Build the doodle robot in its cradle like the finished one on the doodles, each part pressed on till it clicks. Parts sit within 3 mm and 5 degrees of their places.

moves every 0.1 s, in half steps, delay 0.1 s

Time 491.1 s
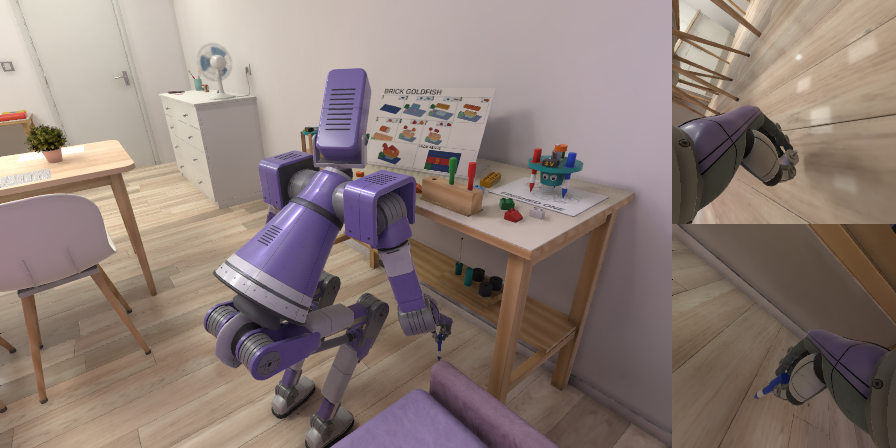C525 R585757527503600491584502554010t515535624i523561625m506560625r490543556e545670455 L424779574495593464595493469018t515472624i524439626m506440625r490460561e429662571

L500500500r500499497
Lr500499497
hold
hold
Lr500499499 B499501500
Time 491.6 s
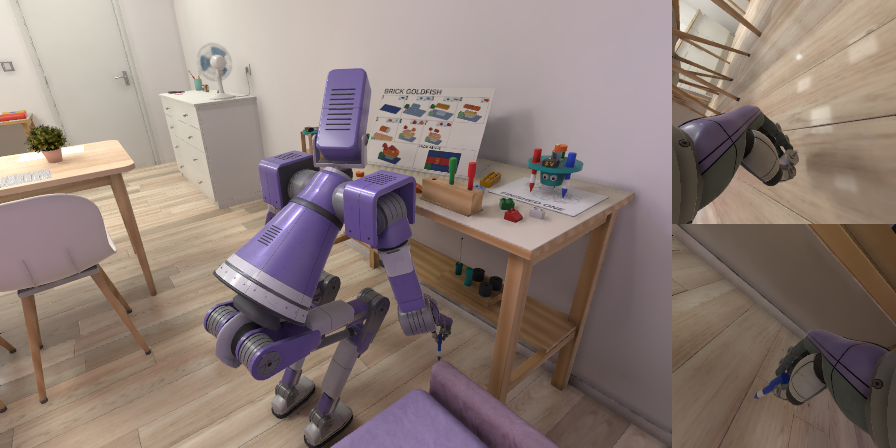C525 R585757527503600491584502554010t515535624i523561625m506560625r490543556e545670455 L424779573495593463595493470018t515472624i524439626m506439625r490459557e429662571

B499503499
B499506499
B499510498
B498513497
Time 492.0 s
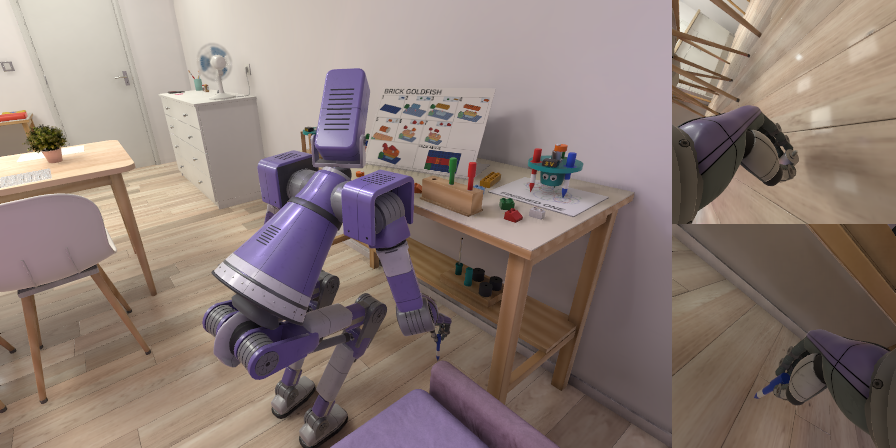C525 R583757528503600491585502553010t515535624i523561625m506560625r490543556e544670456 L422779574495593463595493469018t515472624i524439626m506439625r490458556e428662572

B497516497
B497519496
B497522495
B497525495
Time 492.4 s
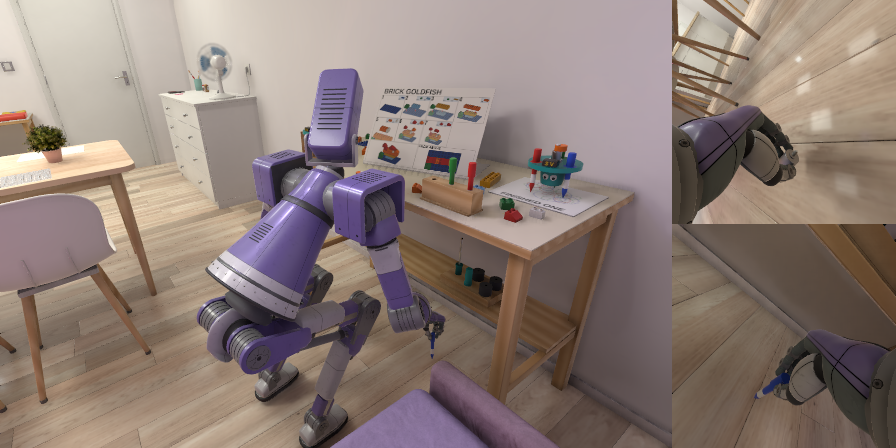C525 R579757531503600491585502553010t515535624i523561625m506560625r490543556e538670459 L418779579495593464595493469018t515472624i524439626m506439625r490458556e423662576

B496527495
B496529494
B495532493
L500500500 B495534493
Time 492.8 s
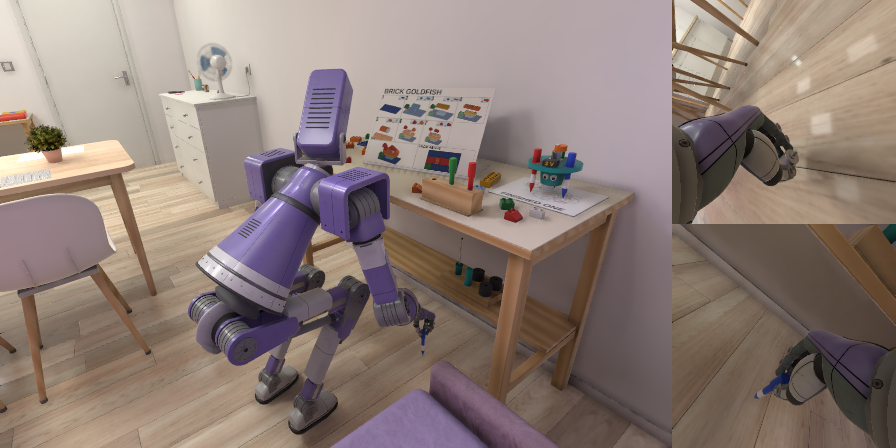C525 R569757537503600491586502551010t515535624i523561625m506560625r490543556e529670465 L410779588494593464594493467018t515472624i524439626m506439625r490458556e416662584

B495536493
B495537492
B495538492
B494538492
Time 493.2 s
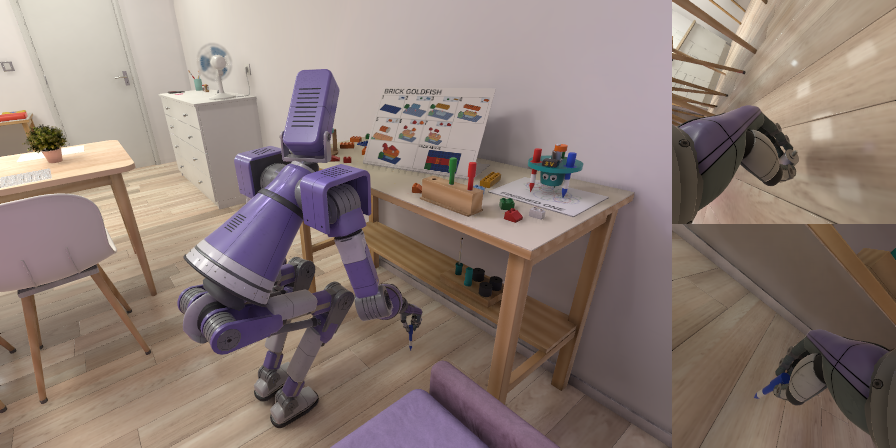C525 R558757544503600491587502549010t515535624i523561625m506560625r490543556e516670473 L400779599493593464593493465018t515472624i524439626m506439625r490458556e406662595

Rt502515495m500491496 B494539492
B494539492
B495538492
B495539492
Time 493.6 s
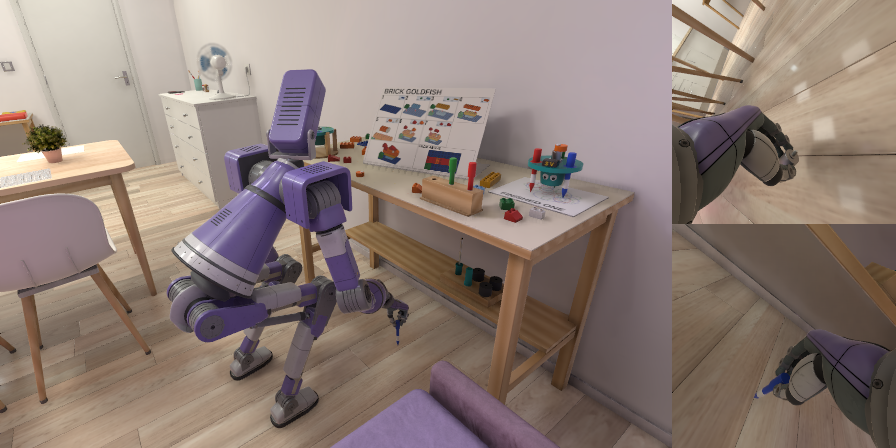C525 R546757552503600491588502547010t516535624i523561625m507560625r490543556e503670482 L389779611492593464592493462018t515472624i524439626m506439625r490458556e395662607

B494539492
B494538492
B495536493
B495535493
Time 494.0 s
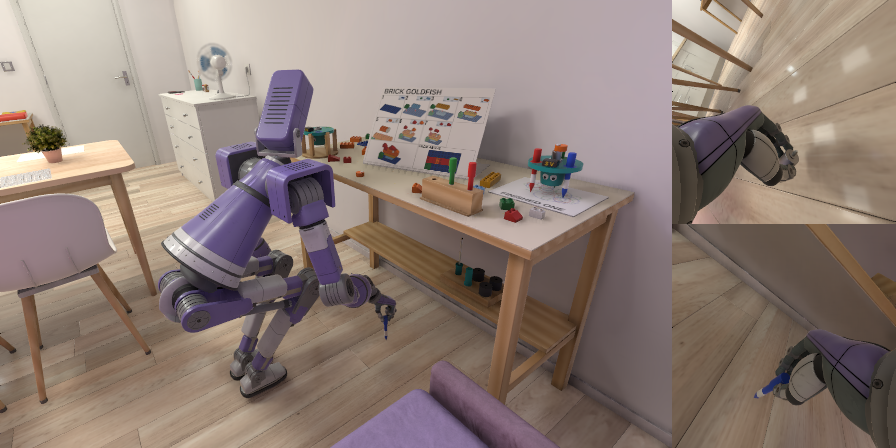C525 R535757560503600491589502545010t516535624i523561625m507560625r490543556e490670491 L379779623492593464591493460018t515472624i524439626m506439625r490458556e385662619

B495534493
B495532493
B496530494
B496527495
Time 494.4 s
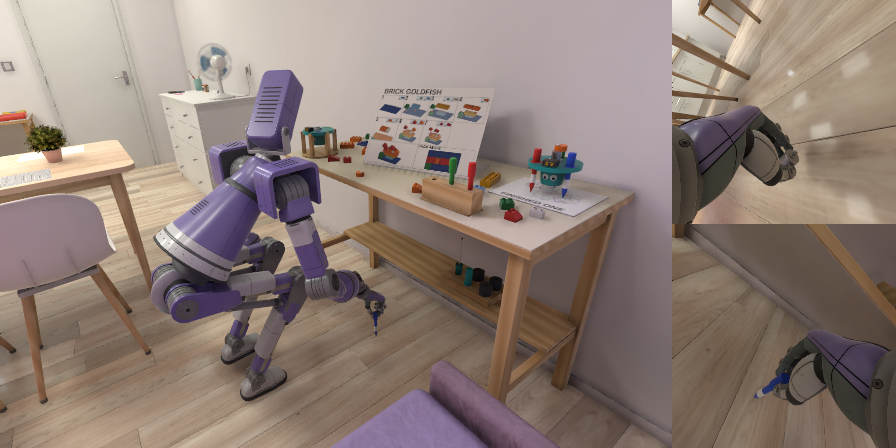C525 R525757568502600491590502543010t516535624i523561625m507560625r490543556e479670500 L371779633491593464591493458018t515472624i524439626m506439625r490458556e377662629

B497524495
B497522495
B497519496
B497516497
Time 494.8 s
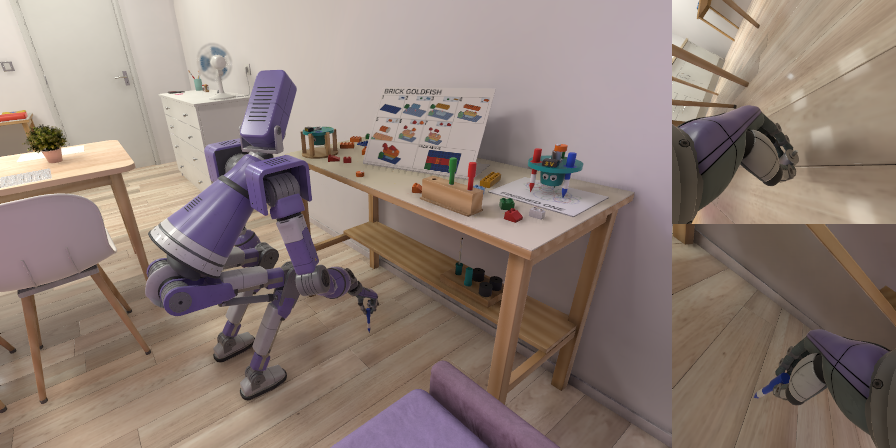C525 R518757573502600491591502542010t516535624i523561625m507560625r490543556e470670507 L365779641490593464590493457018t515472624i524439626m506439625r490458556e371662637

B498512497
B499509498
B499506499
hold
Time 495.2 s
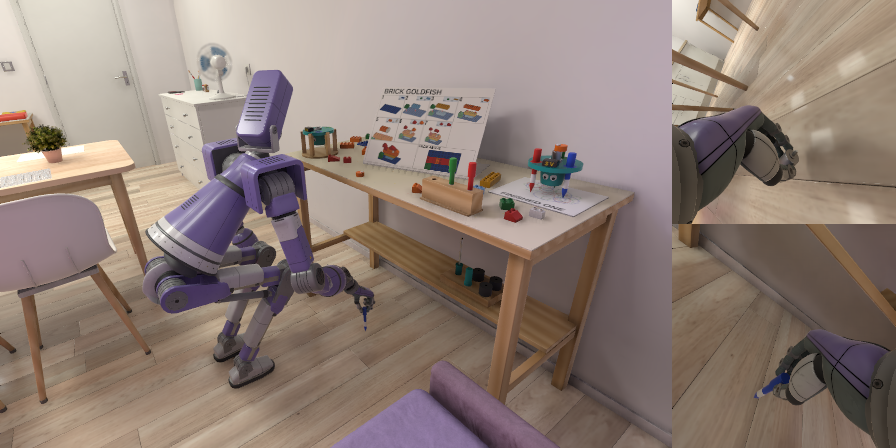C525 R515757576502600491591502541010t516535624i523561625m507560625r490543556e466670510 L362779645490593464590493456018t515472624i524439626m506439625r490458556e367662642

Rt500515494m499492496
hold
hold
hold
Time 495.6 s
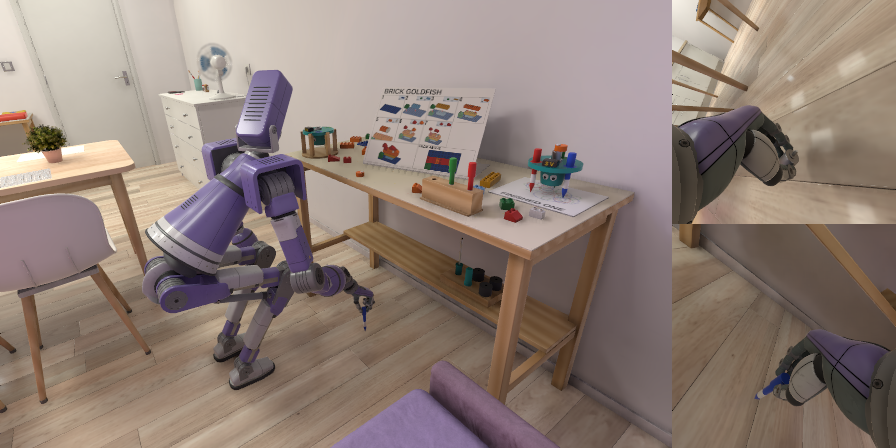C525 R515757576502600491591502541010t515534624i523560625m506559625r490543556e465670510 L362779645490593465590493456018t515472624i524439626m506439625r490458556e367662642

R500498500 L500498500
R500492500e503492497 L500492500e489496488
R498480499e507482495 L500478500e480488481
R500464500e506470492 L498464499e474476478
R502450501e506464489 L500454500e471466481
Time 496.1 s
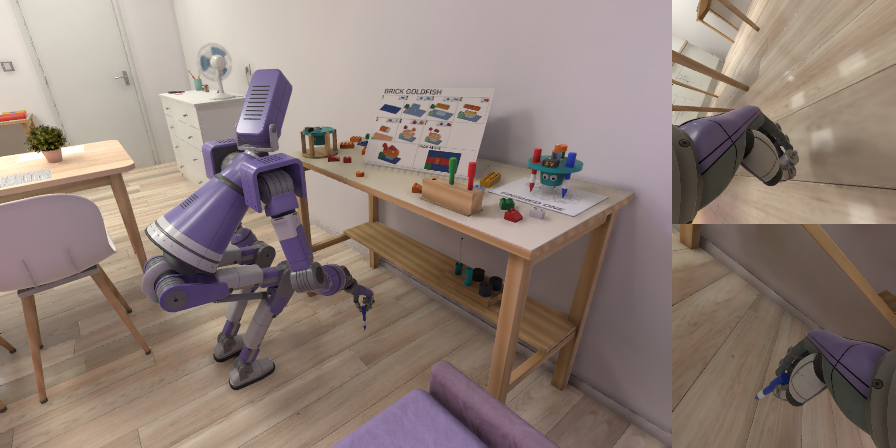C525 R515756576502600491591502541010t515534624i523560625m506559625r490543556e466669510 L362777645490593464590493456018t515472624i524439626m506439625r490458556e365660640

R502442501e505460488 L502446501e469460485
R500450500500500500500e504460493 L502452501e477464484
R502454501e503460497 L502456501501500498500e486464483
R502460501e500460500 L503460500e491466482
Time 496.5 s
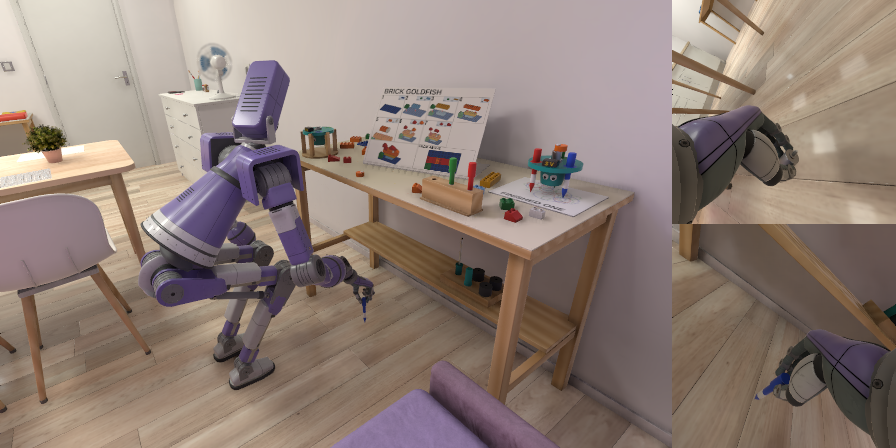C525 R515744576502600491591501541010t515534624i523560625m506559625r490543556e467660507 L362766645490593465590493456018t515472624i524439626m506439625r490458556e358653636

R502460501e497458503 L500460500e495466481
R500458500e497456503 L502458501e497466479
R502458501e496454502 L500458500e499464479
R500460500e493456505 L500460500e501466480
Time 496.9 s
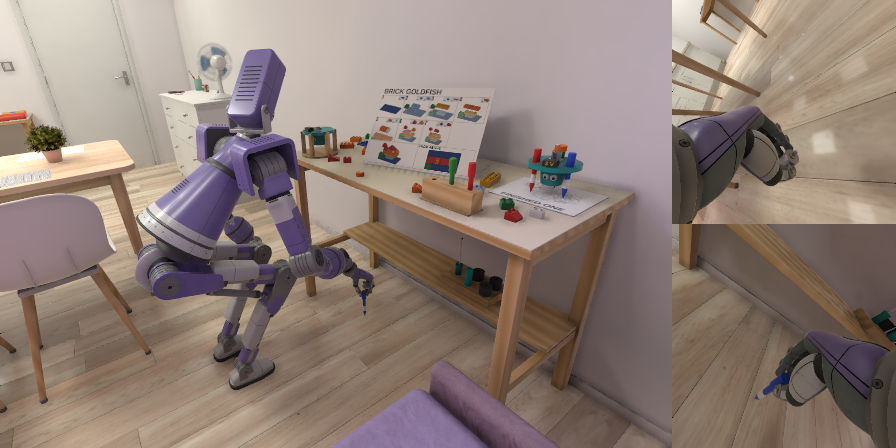C525 R515735576502600491591501541010t515534624i523560625m506559625r490543556e467651508 L363757645491593465590492456018t515472624i524439626m506439625r490458556e357645632

R500460500e489458507 L500460500e502466478
R500460500e488458505 L498460499e502466476
R500462500e488456508 L498462499e507468472
R498472499e489456514 L498470499e519470471
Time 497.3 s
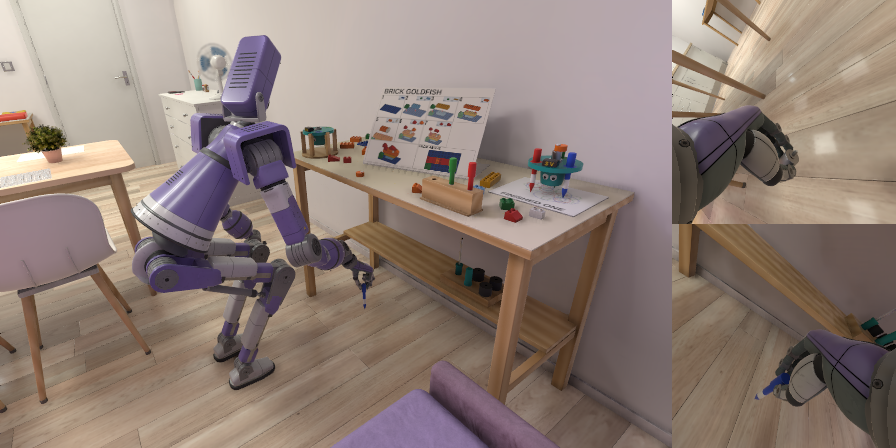C525 R515726576502600491591502541010t515534624i523560625m506559625r490543556e465642509 L363748645491593465590492456018t515472624i524439626m506439625r490458556e357638628

R497488497e491470514 L498484499499500502500e522484474
L498494499e511498483
R498502499
hold
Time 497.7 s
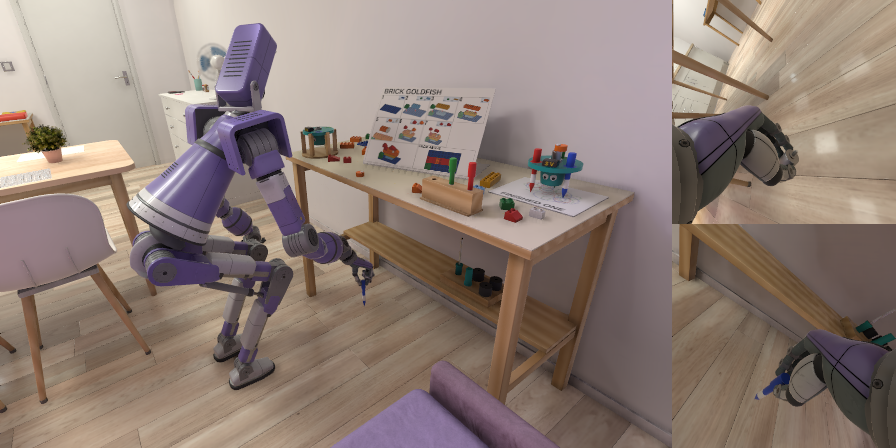C525 R515722576502600491591502541010t515534624i523560625m506559625r490543556e463635511 L362744645490593464590493457018t515472624i524439626m506439625r490458556e361634623

hold
hold
R514486509505496497500 L505496509504504498500
R529470516512494492500 L509492520507506495500
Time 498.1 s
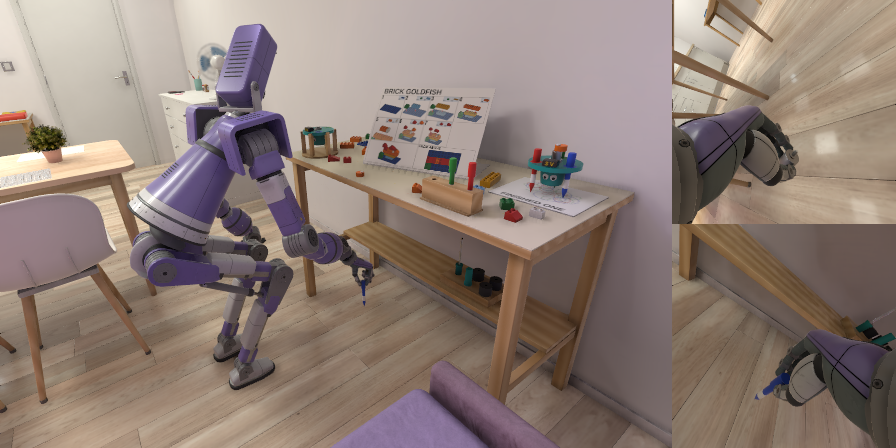C525 R515722576503600491591501541010t515534624i523560625m506559625r490543556e463636511 L362744645490593465590493456018t515472624i524439626m506439625r490458556e360634623

R542454524519488487500 L514486530509510492500
R547442531523484485500 L518482535512514489500
R547432531526480485500 L520480535513516487500
R538432529529478487500e534476465 L523478535513514487500
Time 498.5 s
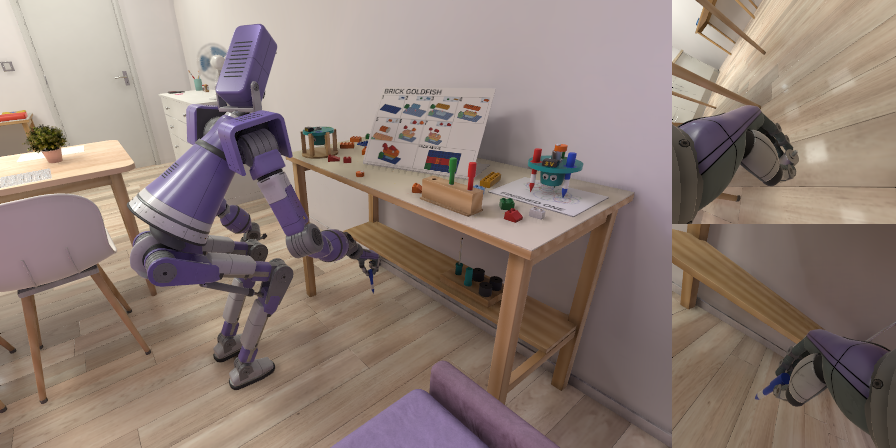C525 R524711582512599507586486549010t515534624i523560625m506559625r490543556e467634508 L366741652493596473585491448018t515472624i524439626m506439625r490458556e356632624

R525434523528476492500t500517495e553462458 L526476529510514488500
R513434519525476495500e561454454 L527474524510516488500
R501434511523474501500e562446453 L527474517509518486500
R490440502522470505500t501519494i498490497m500490496e555442455 L530474511509516486500
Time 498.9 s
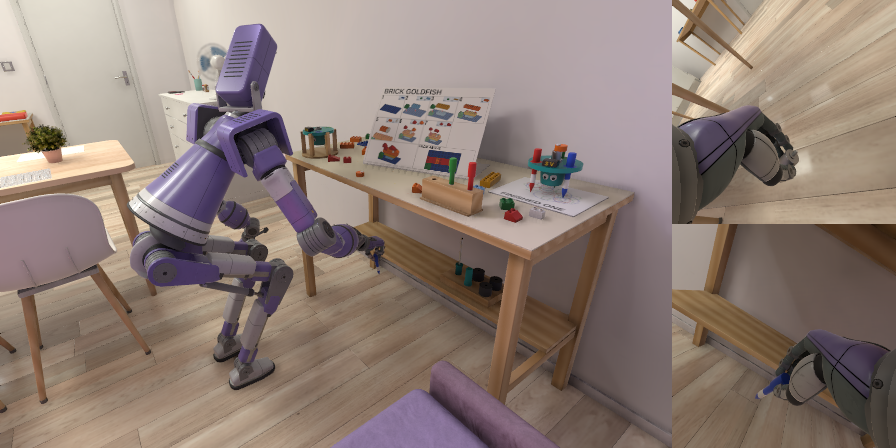C525 R529697588515595528575471559010t515535624i523560625m506560625r490543556e477626499 L371736658500598481577488438018t515472624i524439626m506439625r490458556e350629625

R481442492518470510500t502521492i498489496m500489495e552434452 L532472508507516485500
R470448480514470514500t502522492i498488496e547432453 L532470503506516487500
R461452468512472520500t502522491e544428453 L530470499504516485500
R455458457507472524500 L530470491503516484500
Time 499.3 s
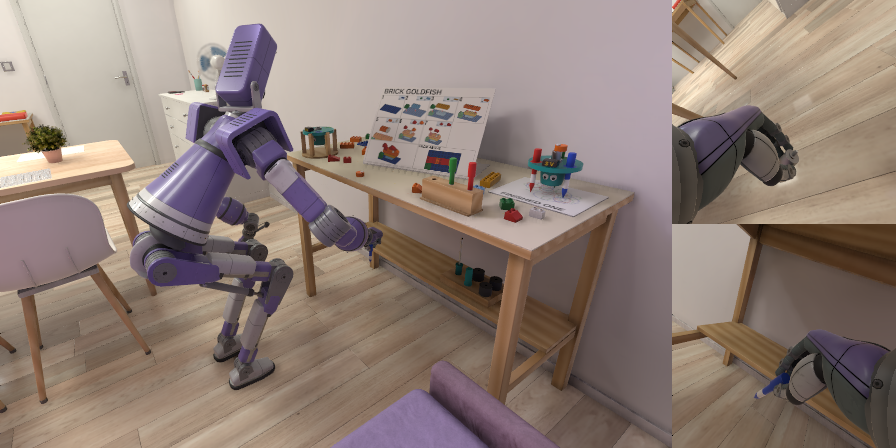C525 R523685586500591541563468571010t515535624i523560625m507560625r490543556e488613489 L378730660508599485568484428018t515472624i524439626m506439625r490458556e344625626

R449462445504476527500 L531468487503518484500
R446464437501478530500 L532466483501518486500
R442466432497480532500 L530464476500516484500
R444468430493484533500e505434463 L530464470497516485500
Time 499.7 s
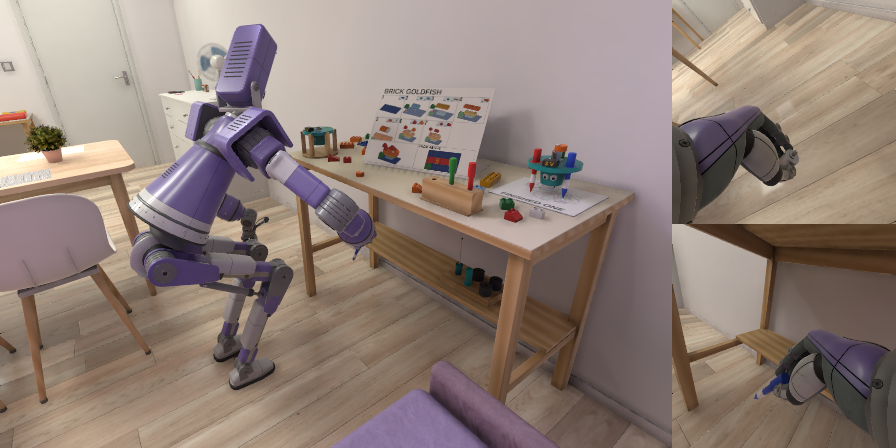C525 R511676574475588541555479581010t515535624i523560625m507560625r490543556e494597479 L386722657517597485556478420018t515472624i524439626m506439625r490458556e338621627

R442468426490486534500e492442460 L529464464497516485500e474472510
R441468423489488535500e484448456 L527462460496516483500e474472510
R442466426489492535500 L524462458494516485500
R442466429488494534500 L521462455493514486500
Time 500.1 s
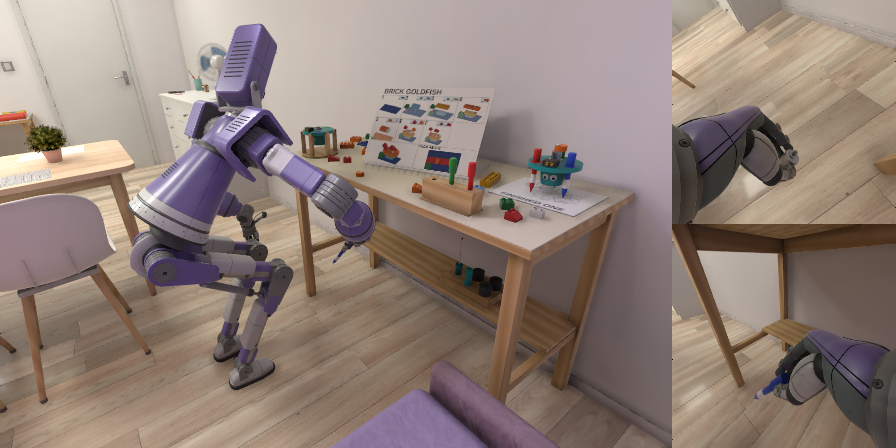C525 R498669557450581531551498586010t515535624i523560625m507560625r490543556e493584470 L392714648526594480543470415018t515472624i524439626m506439625r490458556e332616628

R442464429488496534500 L520462454490514487500
R441462430488496534500 L517462452490514487500
R439458432488498534500 L514460452492512488500
R443460440489500532500 L513462453490510490500e484474510
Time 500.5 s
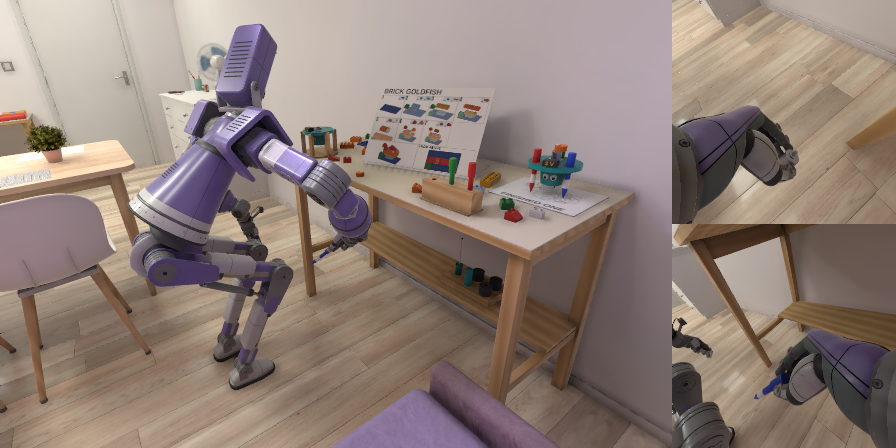C525 R486662543433570524547516587010t515535624i523560625m507560625r490543556e489573463 L396707639532591473532463413018t515472624i524439626m506439625r490458556e327611628

R453466451490502528500 L511468462492508491500
R465476466493502521500 L506480471492506494500
R483488483495500512500t502518493i498489496m499490495 L501490486
R494496495t502515495i498491497m499492496 L501496496498502499500
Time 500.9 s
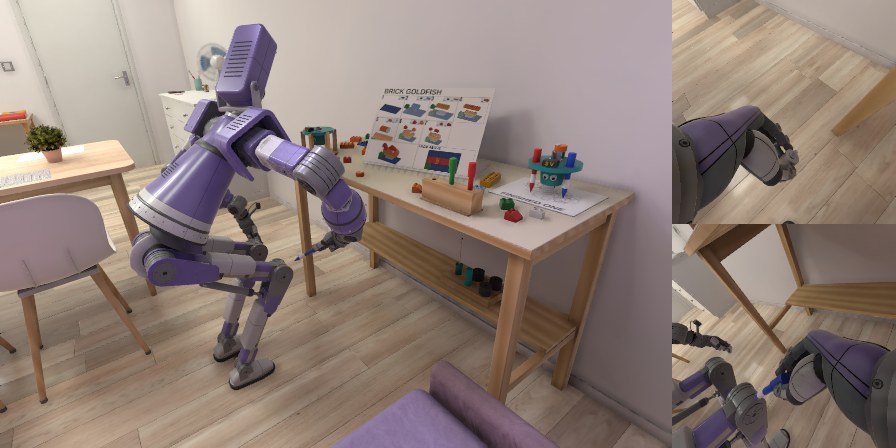C525 R475654533421557520544531584010t515535624i523560625m507560625r490543556e485564459 L398700631536587466524456413018t515472624i524439626m506439625r490458556e324606629

hold
hold
Rm500492497
hold
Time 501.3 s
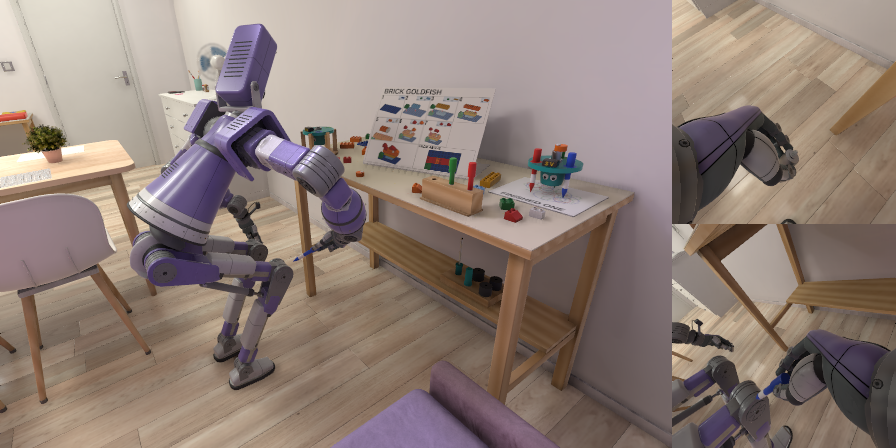C525 R474653532419556519543533584010t515534624i523561625m506559625r490543556e485563459 L398699630536586465523455414018t515472624i524439626m506439625r490458556e324606630

hold
R502500501
hold
hold
hold
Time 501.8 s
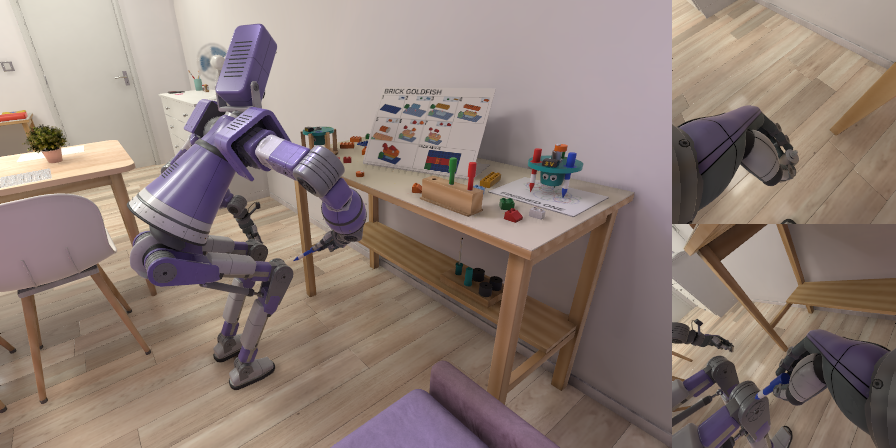C525 R474653532419556519543533584010t515534624i523561625m506559625r490543556e485563459 L398699630536586465523455414018t515472624i524439626m506439625r490458556e324606630

R500496500 L500496500
R500488500e497490497 L502488501e492498472
R500476500e497478497 L502476501e487492450
R500464500501500498500e497468497 L500464500501500498500e486482445
R500456500e495460496 L500456500e488476449
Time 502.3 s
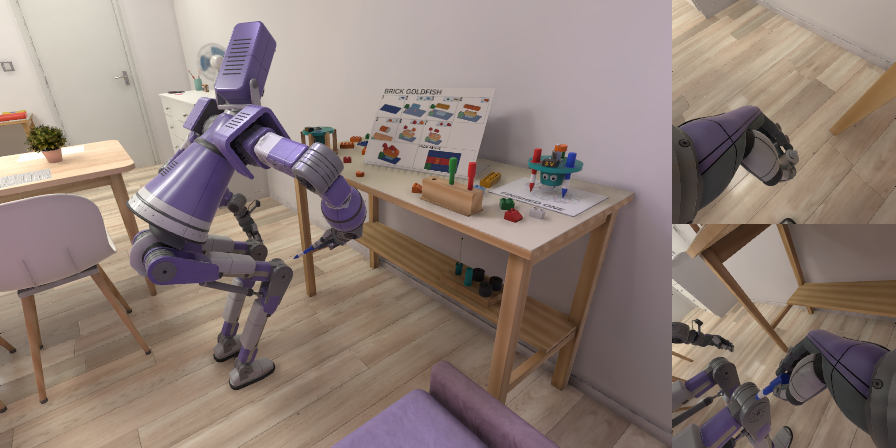C525 R475651532419556519543533584010t515534624i523561625m506559625r490543556e484561458 L399697630536586465523455414018t515472624i524439626m506439625r490458556e323605625

R502448501e494454495 L500448500e489474450
R500452500e494458495 L502452501e493474458
R500458500e494462495 L500458500e497474466
R500464500t500515495e495468496 L500464500e500474472
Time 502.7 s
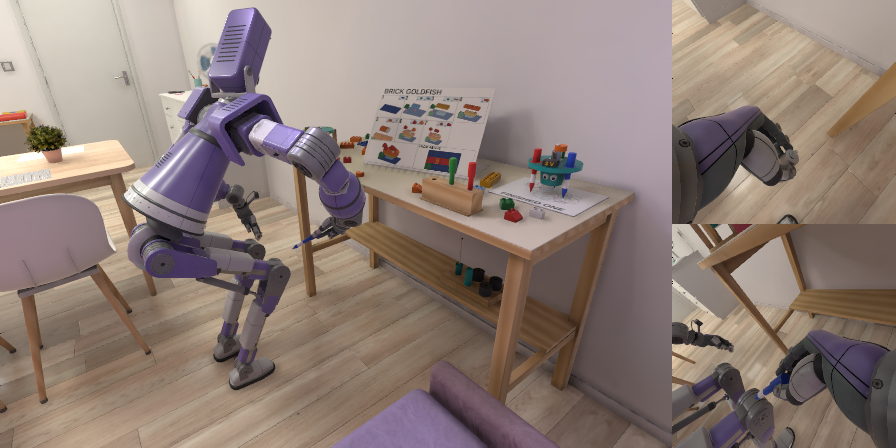C525 R475640532420557519543532584010t515534624i523561625m506559625r490543556e483551457 L399686630537586465522455413018t515472624i524439626m506439625r490458556e320599614

R500462500e495466496 L500462500e500472472
R500456500e495462496 L500456500e500470472
R500456500e495460496 L500454500e500470472
R500462500e495466496 L500462500e502474473
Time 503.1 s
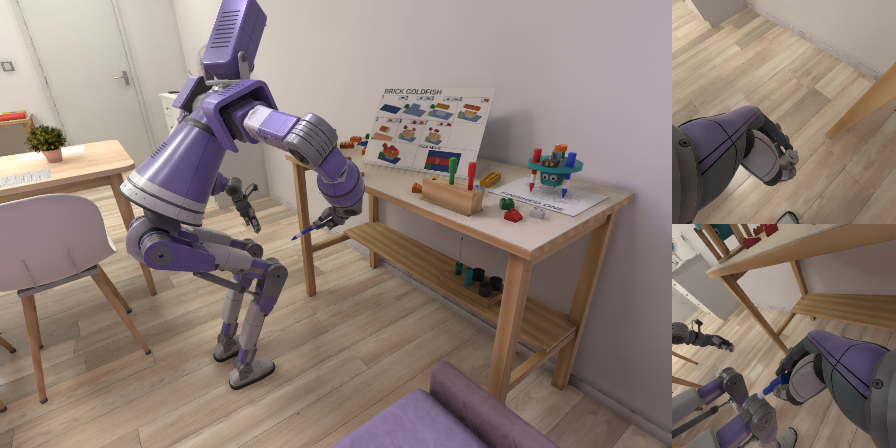C525 R475632532420556519543532585010t515534624i523560625m506559625r490543556e482544456 L399678631537586465522455413018t515472624i524439626m506439625r490458556e320593608

R500464500e495468496 L500464500e502474476
R502460501e495466496 L501460498e502472476
R500460500e495464496 L500458500e503472474
R500458500e495464496 L500458500e504472473
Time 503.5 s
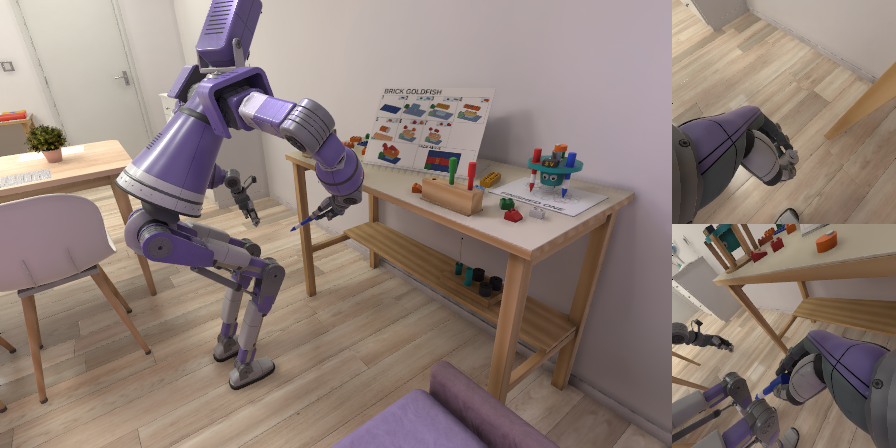C525 R475622532420556519543532584010t515534624i523560625m506559625r490543556e481536456 L399669630537586465522455413018t515472624i524439626m506439625r490458556e321587603

R498458499e495464496 L500460500e506472471
R500458500e495464496 L498460499e507474467
R500462500e497466497 L498462499e509476464
R498472499499500502500e496476499 L498472499e514478465
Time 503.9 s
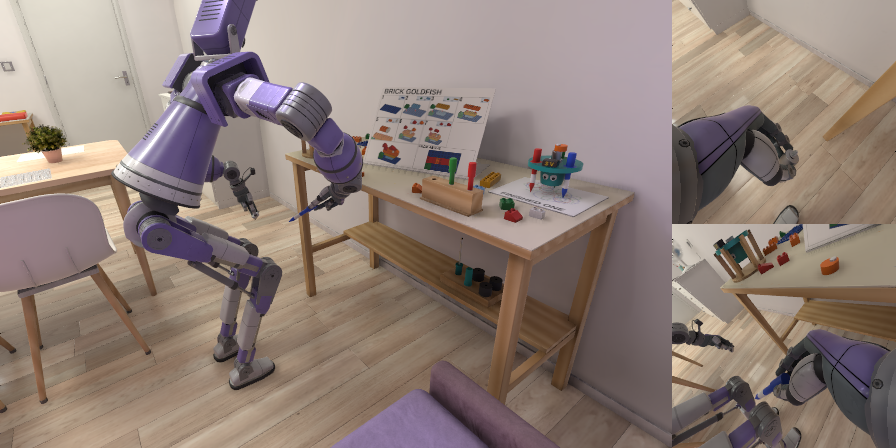C525 R475613532420556519543532585010t515534624i523560625m506559625r490543556e480528455 L399659630537586465522455413018t515472624i524439626m506439625r490458556e322581596

R498484499e497486500 L498484499e515488466
L498494499499500502500e512500473
hold
hold
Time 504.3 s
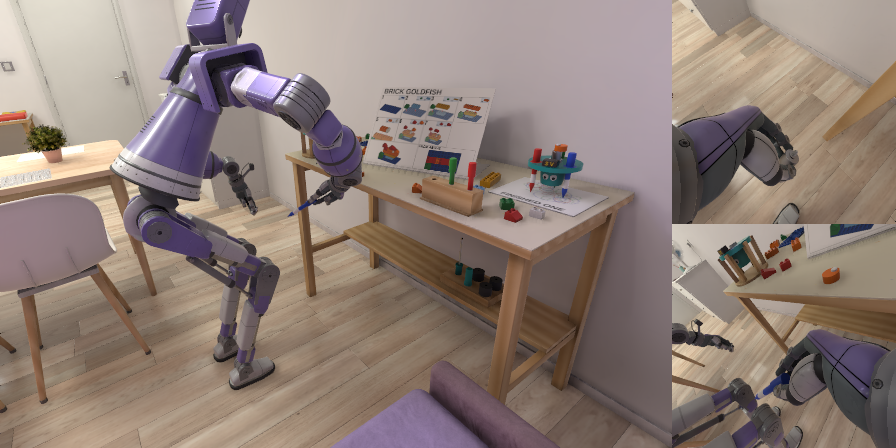C525 R474609532419556519543533584010t515534624i523560625m506559625r490543556e479525455 L399656630536586465523455414018t515472624i524439626m506439625r490458556e324579589

hold
hold
L519492492501504493500
L541486485500508484500
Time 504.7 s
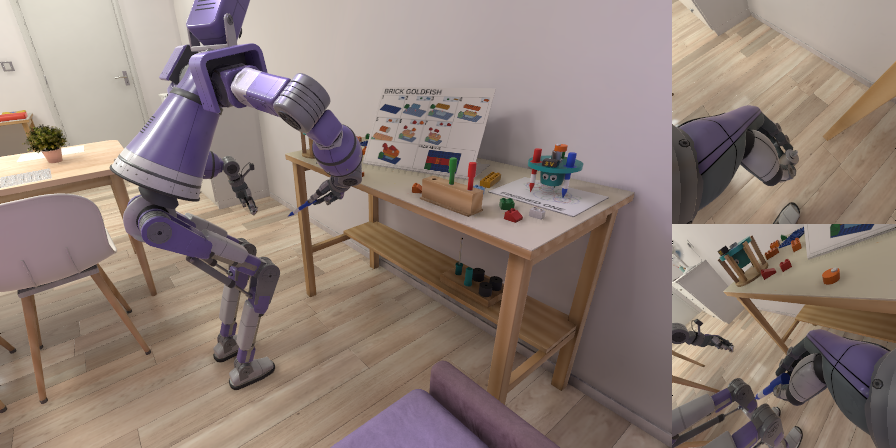C525 R474609532419556519543533584010t515534624i523560625m506559625r490543556e479525455 L399655630536586464522455414018t515472624i524439626m506439625r490458556e325579589

L563476471498512477500
L576468461497516472500
L579464454496518471500
L578460450493518468500e505504509
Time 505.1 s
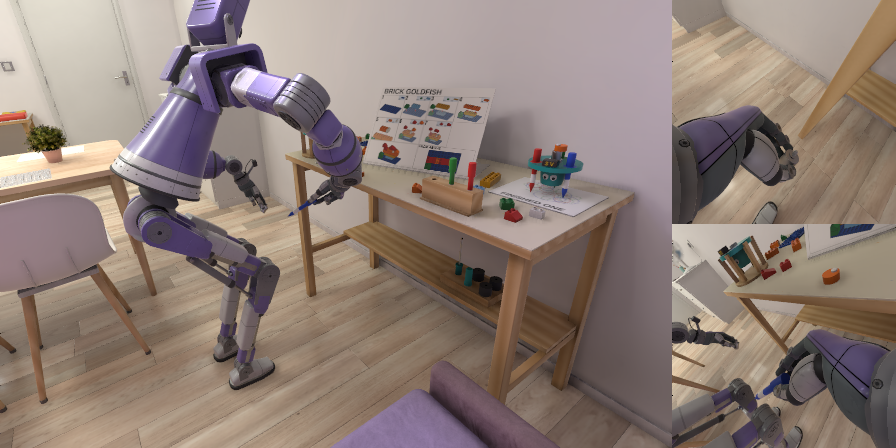C525 R474609532419556519543533584010t515534624i523560625m506559625r490543556e479525455 L414650623547578459505451413018t515472624i524439626m506439625r490458556e326580588

L572456448491516467500t502484496i498511496m500507497r500499500e501500511
L568452442490516468500t502482495i498512496m500508496e502502510
L562450440487516469500t502480494i497513495
L559446437487516469500t503479493m500508496
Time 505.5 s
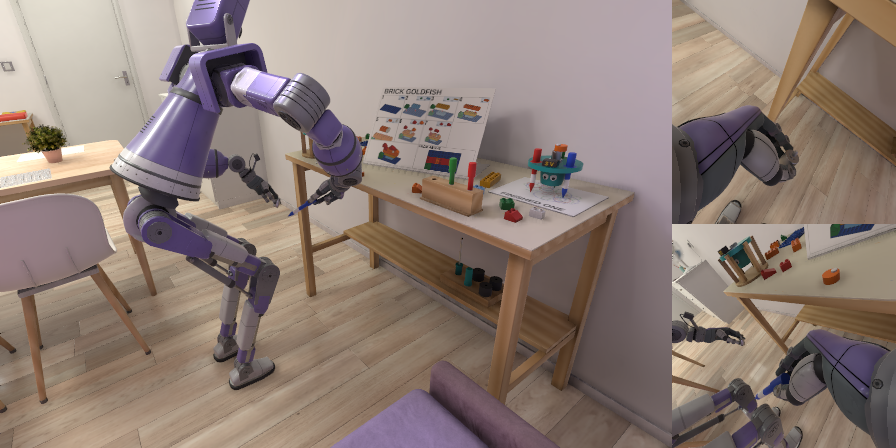C525 R474609532419556519543533584010t515534624i523560625m506559625r490543556e479524455 L428641612557565450485448416017t515472624i524440626m506440624r490457556e327581590

L552442440486514470500
L551440438483516470500t502482494i499510496m500506497
L545438439480516471500t502480494i499512496m499507497
L541436441479514472500t503479494m499508497
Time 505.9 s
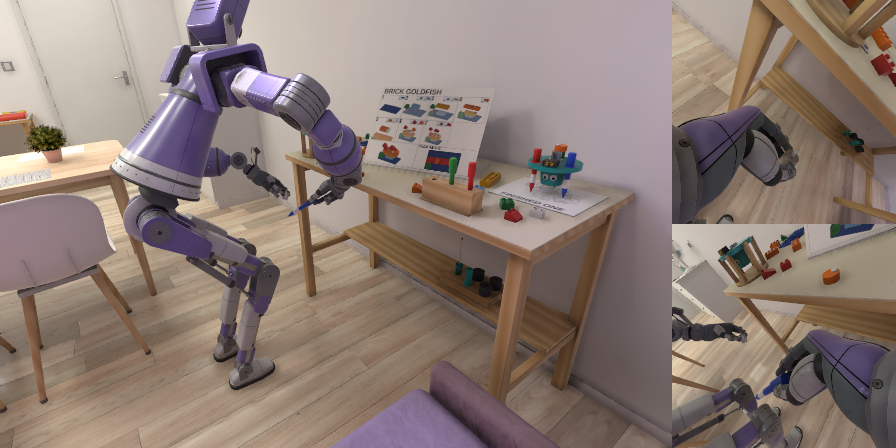C525 R474609532419556519543533584010t515534624i523560625m506559625r490543556e479524455 L440628598563545437464445425017t515472624i523439626m507440624r490457556e328582592

L537432442478514474500
L533430444476514475500i498513495m500508496
L532428449476514475500
L533426454475516477500
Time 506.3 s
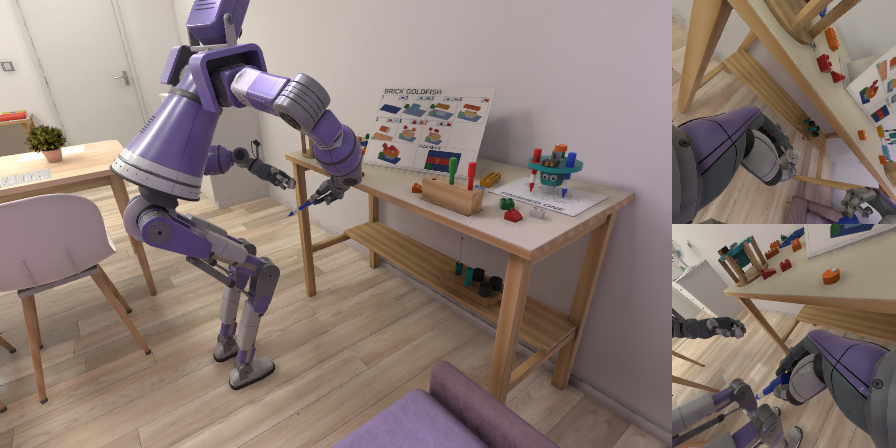C525 R474609532419556519543533584010t515534624i523560625m506559625r490543556e479524455 L449612585562521425445443439017t515472624i524439626m507440624r490457556e331583597

L537420458475516477500t502482494i498511496m499507497
L545418464475518480500t503480494
L554418475480518483500t503482494
L564422485487518487500t503484496i498509497m500506498e584530536
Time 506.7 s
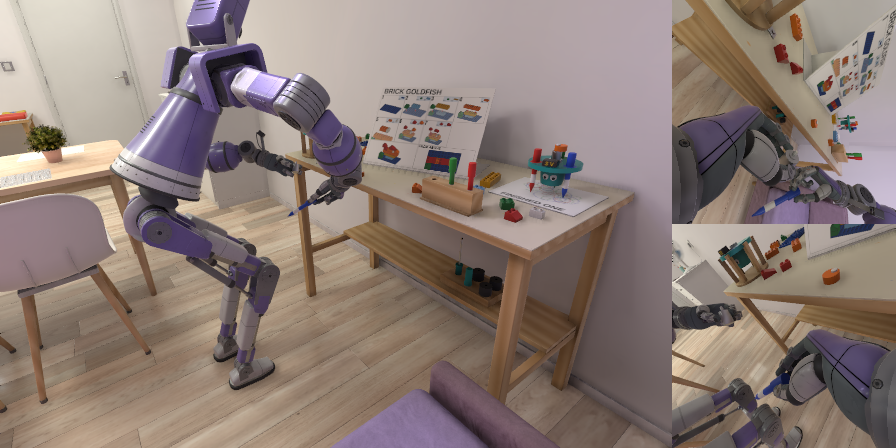C525 R474609532419556519543533584010t515534624i523560625m506559625r490543556e479524455 L458592575553495415428444459017t514472624i524440626m506440624r490457556e338587604

L578428494498518490500t503485496m500505498
L587440502509514495500t502484496
L596448506520510498500t502482494i498511496m499507497
L597460508527504502500t503479494i498512496
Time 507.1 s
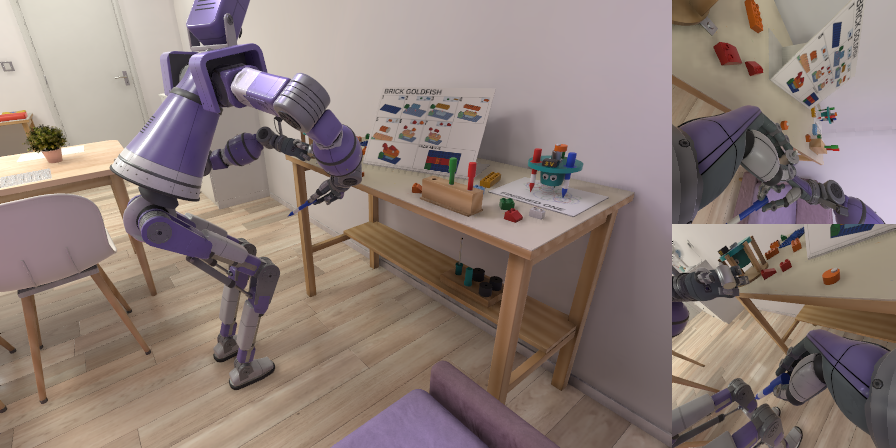C525 R474609532419556519543533584010t515534624i523560625m506559625r490543556e479524455 L475578574542493409420449467018t515472624i524440626m507440624r490457556e360593610

L593474509532498503500t503478493m499508496e618488533
L588486510535492505500e602476546
L578498512535486505500t503479493e585470544
L565506512532482505500e569472533
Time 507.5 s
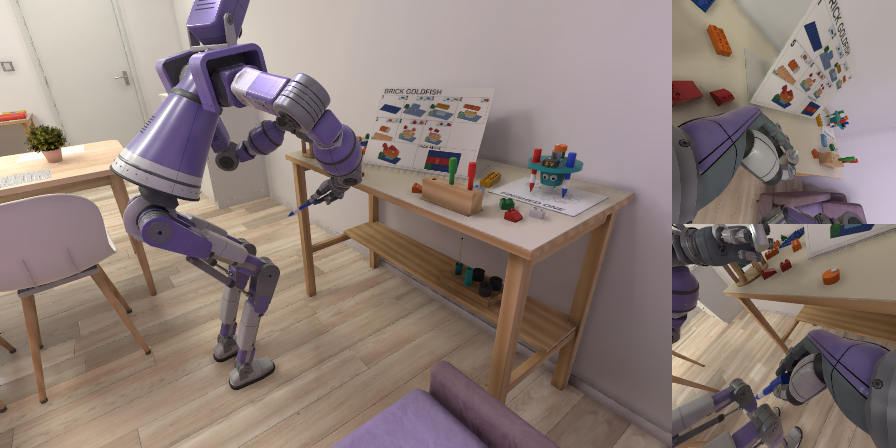C525 R475609532419556519543533584010t515534624i523560625m506559625r490543556e479524455 L495574576544516411423456454017t515472624i524440626m506440624r490457556e386591618

L555514512532480505500e556474523
L549518512530478504500e547484503
L542522512527476502500e535496480
L536526506526474500500e526504462
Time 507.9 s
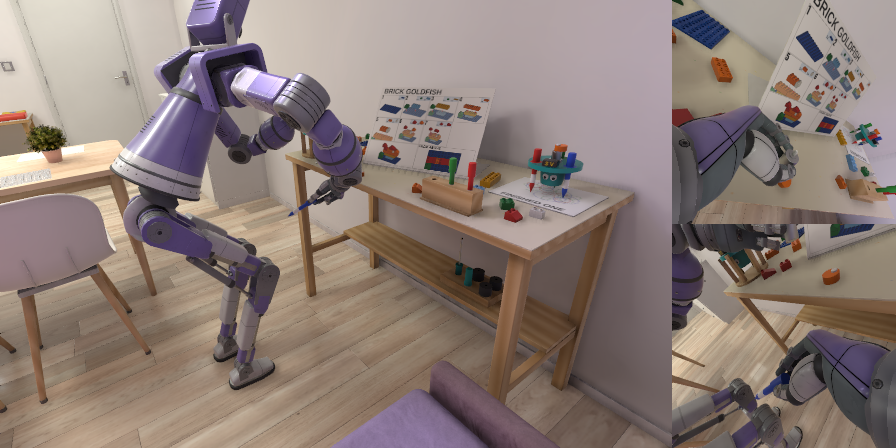C525 R474609532419556519543533584010t515534624i523560625m506559625r490543556e479524455 L506577579553534423431465437017t515472624i524439626m506440624r490457556e399586623

L527526504524472499500e517508454
L520526504525472498500
L513526500525472495500
L507522495522472492500t503482495i497511496m500507497
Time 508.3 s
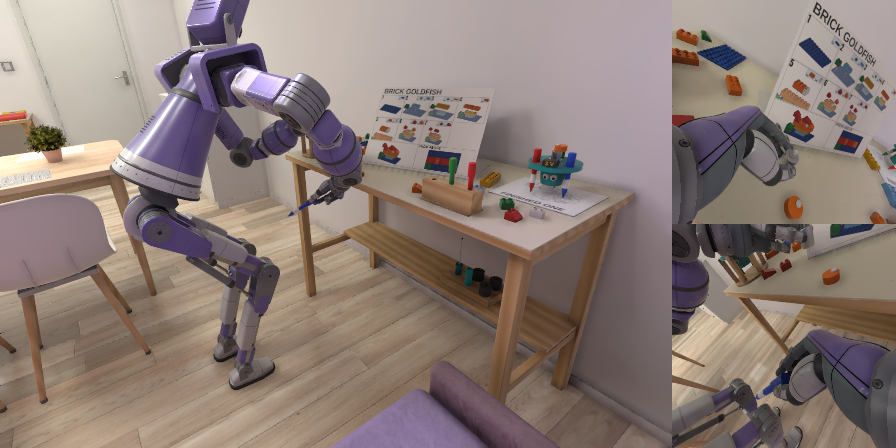C525 R474609532419556519543533584010t515534624i523560625m506559625r490543556e479524455 L513584581569548445447481417017t515472624i524439626m506440624r490457556e403587614

L499518492518478491500t503480494i497512496m500508497
L496510492514486493500t503482495i498511496m500507497
R500500500 L497506495508492496500t503485496i499510497m500505498
hold
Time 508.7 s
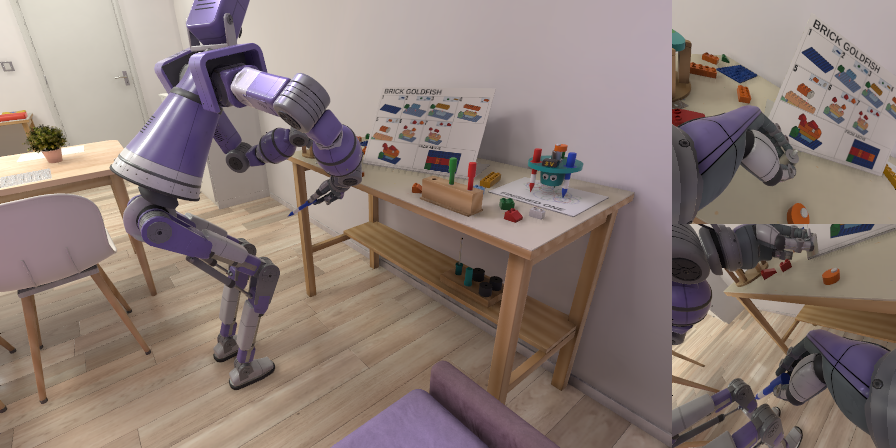C525 R474609532419556519543533584010t515534624i523560625m506559625r490543556e479524455 L514587580578550462459494409017t515472624i523439626m507440624r490457556e402590605

Lt502485496
hold
hold
L499512502497498500500
L499526502
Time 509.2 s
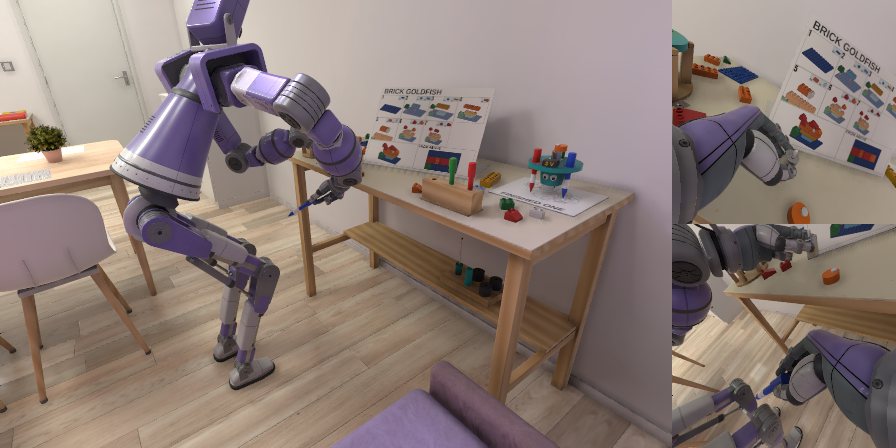C525 R474609532419556519543533584010t515534624i523560625m506559625r490543556e479524455 L514587580578550462459494409018t515472624i523439626m507440624r490457556e402590604

L499532502
L499530502e492502506
L500522500
L502514501
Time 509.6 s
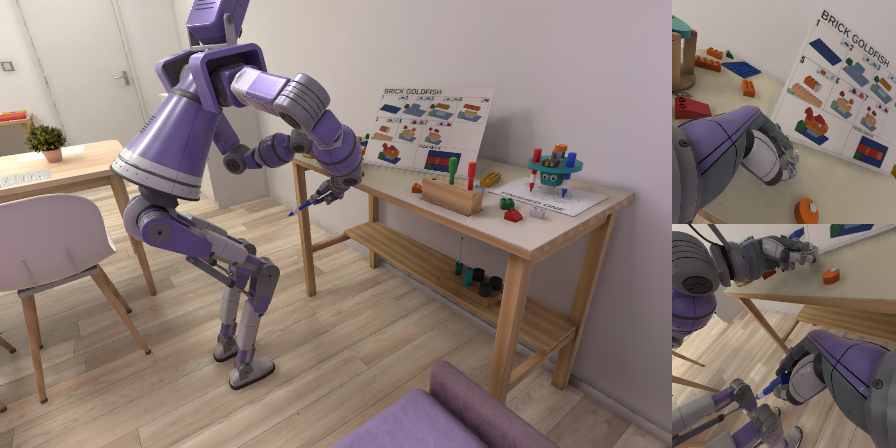C525 R474609532419556519543533584010t515534624i523560625m506559625r490543556e479524455 L514593580578549462460493408018t515472624i524439626m507440624r490457556e400591603

L500510500
L500508500
hold
hold
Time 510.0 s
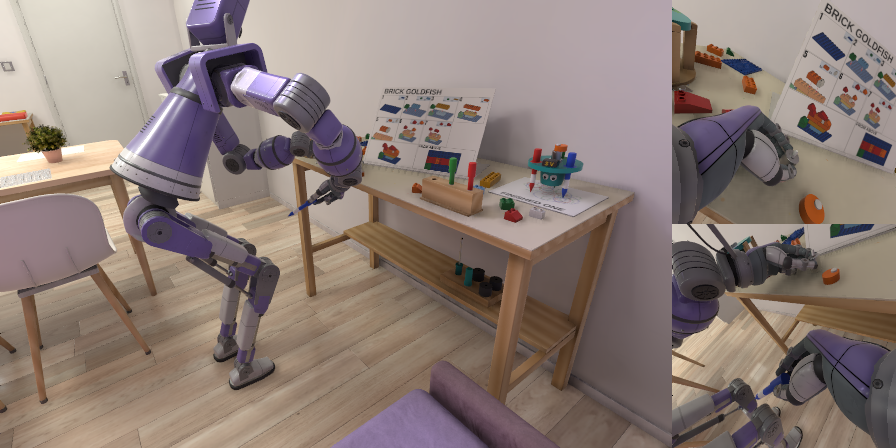C525 R474609532419556519543533584010t515534624i523560625m506559625r490543556e479524455 L514596580578549462460493408018t515472624i524439626m507440624r490457556e399591603

hold
Lt501492498i499505498m500502499
L500498500t501500500i500501500m500501500
Lt500501500i500499500m500499500
Lt500501500i500498500m500498500
